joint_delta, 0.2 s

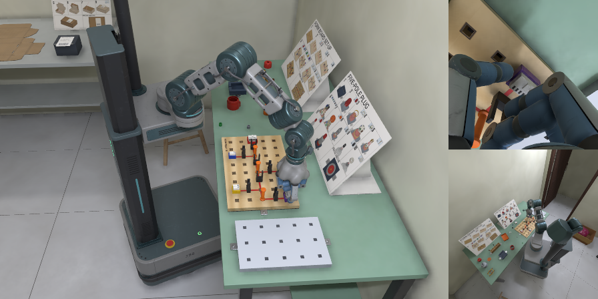R joints 89 -32 42 93 0 46 53, 293 -529 47, 0 0 -100, -35 -94 0, 40, tips 0 -29 157, -15 0 129, 0 29 157, 23 0 97. Torso joints 579. Base. Camera -279 -1260 1042, 30 68 -66, 92 -40 1

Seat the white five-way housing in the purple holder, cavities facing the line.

R500500500500500500500498t500501501i498500498m500499500r501500502 B500500500
